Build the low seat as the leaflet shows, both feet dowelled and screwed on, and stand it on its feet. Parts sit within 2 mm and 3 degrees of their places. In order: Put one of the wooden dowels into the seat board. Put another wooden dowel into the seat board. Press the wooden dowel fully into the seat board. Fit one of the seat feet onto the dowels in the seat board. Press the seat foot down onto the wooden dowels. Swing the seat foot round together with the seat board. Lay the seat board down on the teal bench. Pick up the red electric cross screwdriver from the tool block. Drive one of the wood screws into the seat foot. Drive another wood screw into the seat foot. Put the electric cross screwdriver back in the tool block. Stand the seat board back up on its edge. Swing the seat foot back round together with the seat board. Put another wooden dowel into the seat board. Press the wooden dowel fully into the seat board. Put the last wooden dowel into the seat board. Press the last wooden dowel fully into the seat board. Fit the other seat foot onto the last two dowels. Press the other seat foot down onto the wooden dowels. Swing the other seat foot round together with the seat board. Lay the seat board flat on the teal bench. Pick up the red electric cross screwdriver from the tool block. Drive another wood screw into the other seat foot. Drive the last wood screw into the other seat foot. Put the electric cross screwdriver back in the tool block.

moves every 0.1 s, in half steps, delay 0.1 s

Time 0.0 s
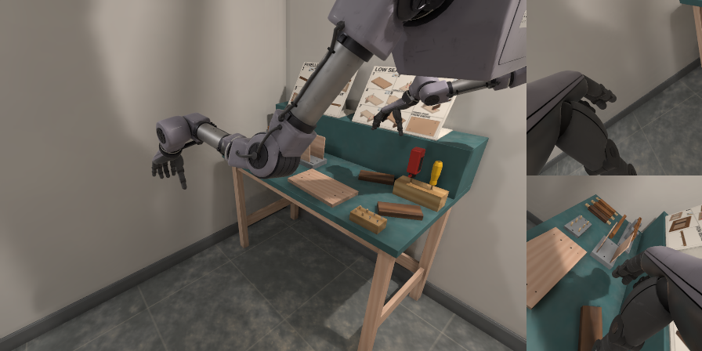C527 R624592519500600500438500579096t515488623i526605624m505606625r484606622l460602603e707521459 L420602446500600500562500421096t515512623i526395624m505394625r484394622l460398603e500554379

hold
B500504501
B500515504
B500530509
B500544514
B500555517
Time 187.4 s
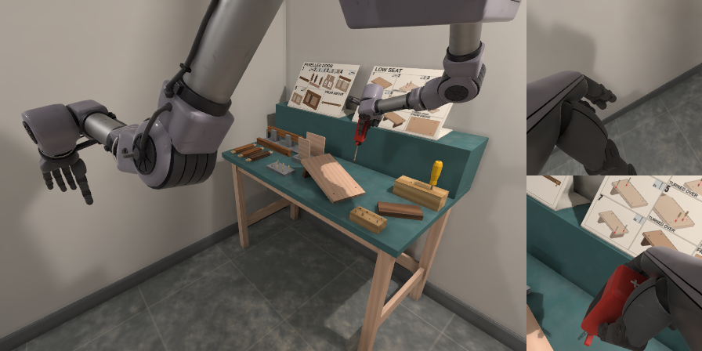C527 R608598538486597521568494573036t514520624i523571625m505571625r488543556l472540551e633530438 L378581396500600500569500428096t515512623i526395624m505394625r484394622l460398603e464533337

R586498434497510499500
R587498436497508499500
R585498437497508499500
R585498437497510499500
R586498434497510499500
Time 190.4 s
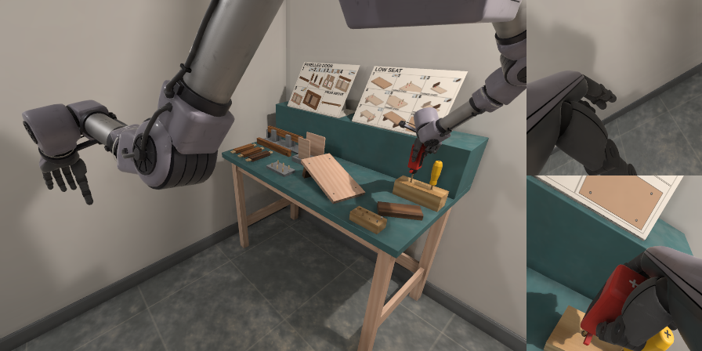C527 R653618503494599514581496559036t515520624i523571625m505571624r488543556l472540551e653519421 L379581396500600500569500428096t515512623i526395624m505394625r484394622l460398603e465533337

R502512499
R503510501
hold
hold
R500498500
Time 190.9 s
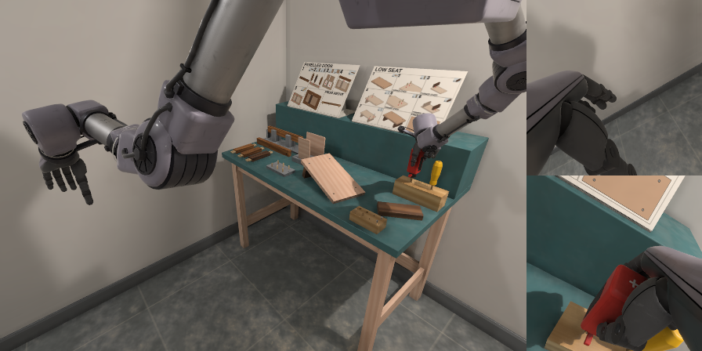C527 R653622503494599514581496559036t515520624i523571625m505571624r488543556l472540551e650522421 L378581396500600500569500428096t515512623i526395624m505394625r484394622l460398603e465533337

hold
R500500500t502527493i499488498m500486495
Rt500509498i500496499m500495498
Rt500499500i500501500m500501500
hold
Ri500501500
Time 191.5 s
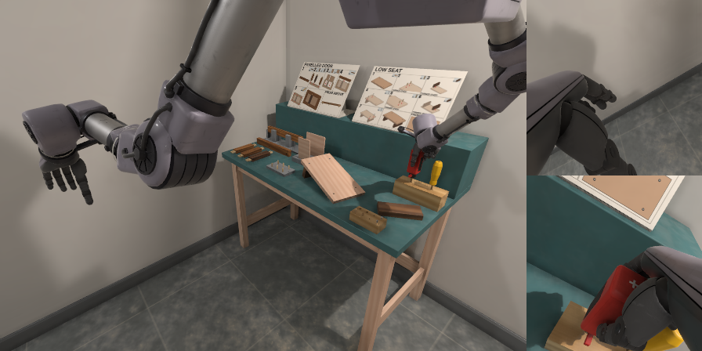C527 R653622503494599514581496559038t514518624i523571625m505572625r488543556l472540551e650523421 L378581396500600500569500428096t515512623i526395624m505394625r484394622l460398603e465533337

Rt501500500i500501500m500501500
Rt500498500i500503500m500503500
Rt500494500i501506500m500507500r500499503l500499502
Rt500492500i501509500m500510500r500498506l501498505
Rt500491500i501511500m500511500r500497507l501497506
Rt501491500i501512500m500511500r500499506l500499505
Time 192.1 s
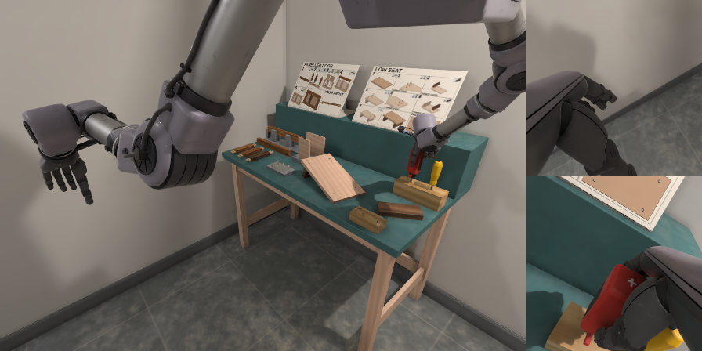C527 R653622503494599514581496559051t514512624i523578625m505579625r488541559l473539553e650522421 L379581396500600500569500428096t515512623i526395624m505394625r484394622l460398603e465533337

Rt500492500i501510500m500509500r500500504l500500504
Ri501505500r500500503
Ri500502500m500502500
hold
hold
hold
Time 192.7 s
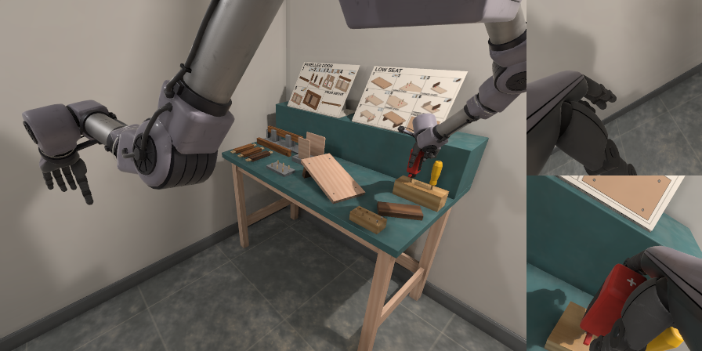C527 R653622503494599514581496559075t515502624i525591625m505591625r489540566l473538559e650522421 L379581396500600500569500428096t515512623i526395624m505394625r484394622l460398603e465533337

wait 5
R500498500
R500490500
R500480500
R500470500
R501462502
R501458502
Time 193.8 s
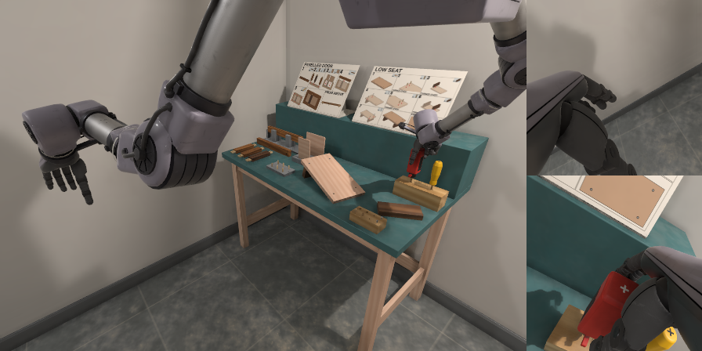C527 R653617503495599514581496559075t515502624i525591625m505591625r489540566l473538559e653519421 L379581396500600500569500428096t515512623i526395624m505394625r484394622l460398603e465533337

R501452502
R500442500
R502432499
R500432500
R498446501
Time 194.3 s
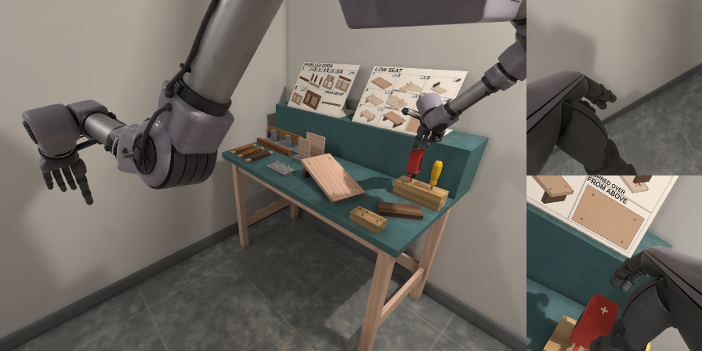C527 R654602503495599515581496559075t515502624i525591625m505591625r489540566l473538559e663504426 L379581396500600500569500428096t515512623i526395624m505394625r484394622l460398603e464533337

R498470501
hold
hold
hold
hold
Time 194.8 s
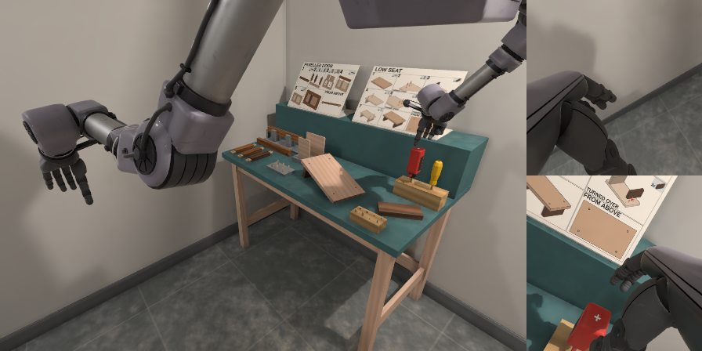C527 R653597503494599514581496559075t515502624i525591625m505591625r489540566l473538559e667493433 L378581396500600500569500428096t515512623i526395624m505394625r484394622l460398603e465533337

Rt500499500i500502500m500501500r500500501
Rt500495500i501507500m500505500r500499513l501498506
Rt500490500i501510500m500510501r500507537l500500527
Rt501488498i501511499m500513500r497544554l496525546
Rt501491498i501508499m500510500r495561543l489555540
Rr496553519l488559519
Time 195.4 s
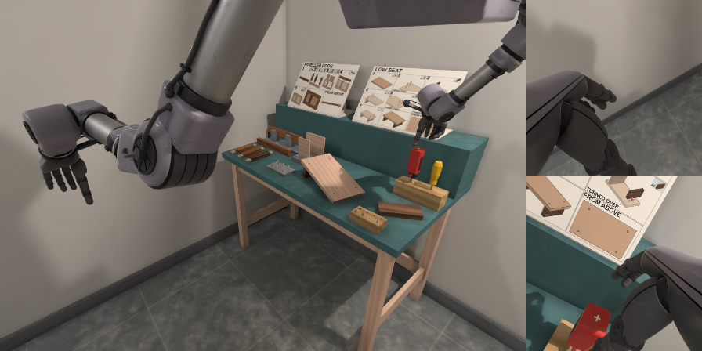C527 R653597503494599514581496559094t515492624i526602625m505601626r489547604l473538587e667493433 L379581396500600500569500428096t515512623i526395624m505394625r484394622l460398603e465533337

Rr497531500
Rr499513497l497516495
Rl498508496
hold
R494498505499500503500t500509502i500497501m500497500r500497500l501496502
